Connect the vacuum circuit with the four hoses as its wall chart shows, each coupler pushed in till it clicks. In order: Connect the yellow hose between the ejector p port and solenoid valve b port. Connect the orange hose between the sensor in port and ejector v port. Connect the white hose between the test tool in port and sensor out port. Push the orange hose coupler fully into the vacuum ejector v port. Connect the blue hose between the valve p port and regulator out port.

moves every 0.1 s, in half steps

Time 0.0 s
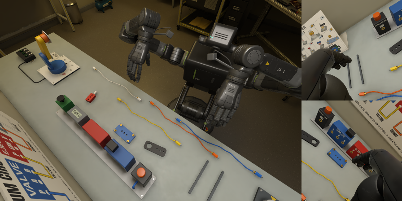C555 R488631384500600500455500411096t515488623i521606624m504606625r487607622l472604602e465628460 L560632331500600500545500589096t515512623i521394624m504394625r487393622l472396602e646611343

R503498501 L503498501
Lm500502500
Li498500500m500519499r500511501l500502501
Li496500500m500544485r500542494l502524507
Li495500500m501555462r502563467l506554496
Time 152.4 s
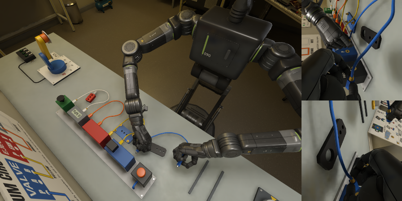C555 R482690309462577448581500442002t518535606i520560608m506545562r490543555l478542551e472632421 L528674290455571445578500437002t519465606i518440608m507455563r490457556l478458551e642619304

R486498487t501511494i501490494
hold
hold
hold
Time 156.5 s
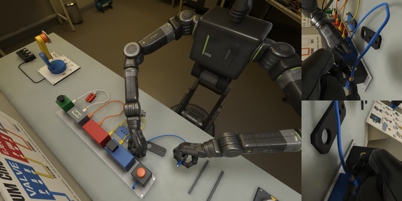C555 R476689303454567442578500438002t518536606i519561608m506545562r490543555l478542551e474633418 L528674290455570445578500437002t518465606i518440608m507455563r490457556l478458551e642619304

hold
hold
hold
hold
hold
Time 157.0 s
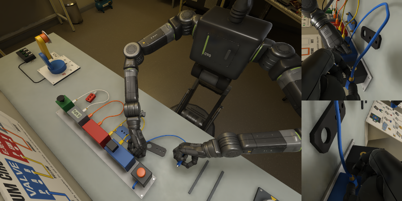C555 R476689302454567442578500438002t518536606i519561608m506545562r490543555l478542551e474633418 L528674290455571445578500437002t518465606i518440608m507455563r490457556l478458551e642619304

hold
Ri504477483
hold
hold
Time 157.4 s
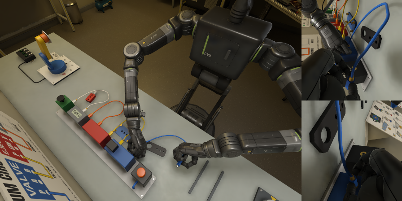C555 R475690302454567442578500438001t518537606i519561608m506545562r490543555l478542551e474633418 L528674290455571445578500437002t518465606i518440608m507455563r490457556l478458551e641619304

hold
R487494500498504501500
R488492499
hold
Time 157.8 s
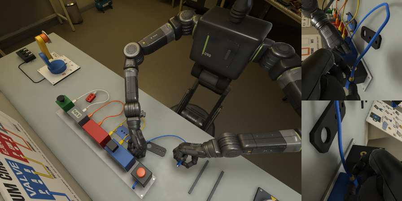C555 R475690302453567442578500437001t518537606i519561608m506545562r490543555l478542551e474633418 L528674290455571445578500437002t518465606i518440608m507455563r490457556l478458551e642619304

hold
R486494498
hold
R486494498
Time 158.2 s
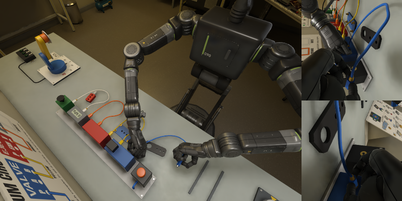C555 R475690302453567442578500437001t518537606i519561608m506545562r490543555l478542551e475633418 L528674290455571445578500437002t518465606i518440608m507455563r490457556l478458551e641619304

R486492498
hold
hold
R485492497
